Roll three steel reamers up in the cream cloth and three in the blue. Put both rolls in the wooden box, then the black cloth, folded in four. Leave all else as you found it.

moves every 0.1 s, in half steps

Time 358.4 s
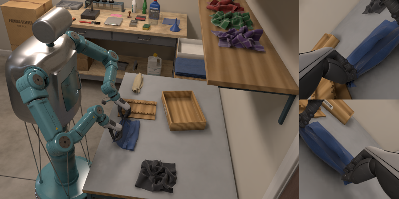C536 R469775529500600500600500493000t514535626i520549625m504550626e412724464 L478775575500600500402500522000t516463625i524452625m505451626e449715653

R510494495 L511494502
R523488493 L522488499
R536482492e523484500 L534484498
R546482491e527482502 L542484498
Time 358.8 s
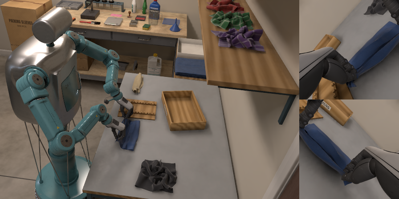C536 R475773528500600500600500493000t514535626i520549625m504550626e415723464 L483773574500600500402500522000t516463625i524452625m505451626e451713652

R551486489e526484507 L544488497
R551490489e524486508 L544494497
R554492489 L547496496
R556494490 L550498496e516486486
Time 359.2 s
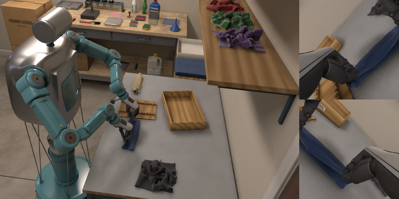C536 R486771526500600500600500493000t514535626i520549625m504550626e420720466 L493771573500600500402500521000t516463625i524452625m505451626e454711650

R557500488 L552502497e515486483
R556508490 L552508497e512492481
R551514489 L547514496e510498480
R546518491 L542518498
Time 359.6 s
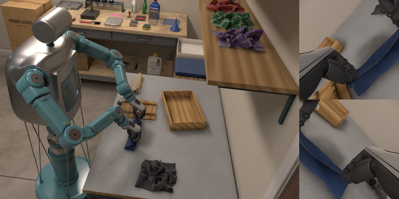C536 R496773525500600500600500493000t514535626i520549625m504550626e425718469 L503774571500600500402500522000t516463625i524452625m505451626e456709646

R539520491 L534518498
R530520493 L529518499
R523520493 L523520500
R520518494 L520520503
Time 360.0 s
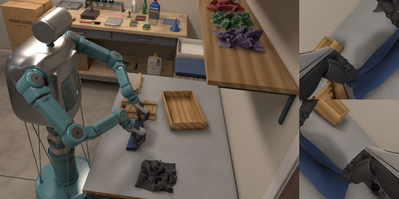C536 R502777524500600500600500493000t514535626i520549625m504550626e427719473 L508778570499600500402500522000t516462625i524452625m505451626e457710642

R516516493 L515516502
R512510496 L511510502
hold
R502502497 L502502504
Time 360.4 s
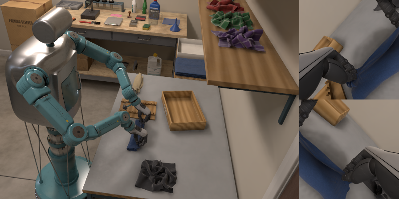C536 R504779524500600500600500493000t514535626i520549625m504550626e428719475 L510779570500600500402500522000t516463625i524452625m505451626e457711641

hold
hold
R499502497499500497500t503522492 L503502502500498496500t501481493i496511495
R499504497499500494500t502513495i501496498m500501499 L505502503500500493500t500490496i497504498m499499498
R502504497499500494500t501497498i501512501m500512500 L506502501500500493500t499506499i499489501m499484501
